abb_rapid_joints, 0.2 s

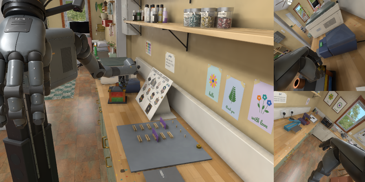R joints 61 114 -43 97 -100 91 -117, 479 -500 529, -1 0 -100, 50 -87 -1, 96, tips 17 -13 122, 29 106 123, 6 107 125, -18 107 121. L joints -8 43 51 51 -5 -80 87, 72 848 123, 0 1 -100, 81 -58 0, 16, tips 17 -31 123, 25 -64 124, 6 -63 123, -13 -40 64. Torso joints 848. Base. Camera 740 -762 660, -31 89 -32, 94 33 0
T_ROB_R: MoveAbsJ [61.0,113.8,-42.8,97.3,-100.2,90.8,-117.2], vmax, fine, tool0;
T_ROB_R: g_MoveTo 96.0;
T_ROB_R: Set_thumb [16.9,-12.7,121.9];
T_ROB_R: Set_index [29.1,106.0,123.5];
T_ROB_R: Set_middle [5.6,107.0,124.6];
T_ROB_R: Set_ring [-18.0,106.8,121.1];
T_ROB_L: MoveAbsJ [-7.8,43.4,51.3,51.5,-5.2,-79.9,86.5], vmax, fine, tool0;
T_ROB_L: g_MoveTo 16.3;
T_ROB_L: Set_thumb [16.6,-30.5,122.7];
T_ROB_L: Set_index [25.0,-63.5,123.5];
T_ROB_L: Set_middle [5.6,-63.2,123.4];
T_ROB_L: Set_ring [-13.1,-40.0,63.6];
Set_torso [848.0];
Set_base [0.0,0.0,0.0];

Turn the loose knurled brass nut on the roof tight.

T_ROB_R: MoveAbsJ [61.1,113.9,-42.7,97.4,-100.2,90.9,-117.1], vmax, fine, tool0;
T_ROB_R: Set_thumb [16.8,-12.7,121.9];
T_ROB_L: MoveAbsJ [-7.0,44.1,51.1,49.7,-5.4,-80.1,87.8], vmax, fine, tool0;
T_ROB_L: g_MoveTo 1.3;
T_ROB_L: Set_thumb [17.7,-33.7,121.9];
T_ROB_L: Set_index [25.3,-62.8,123.4];
T_ROB_L: Set_middle [5.6,-61.4,122.7];
T_ROB_L: Set_ring [-13.1,-40.5,62.9];
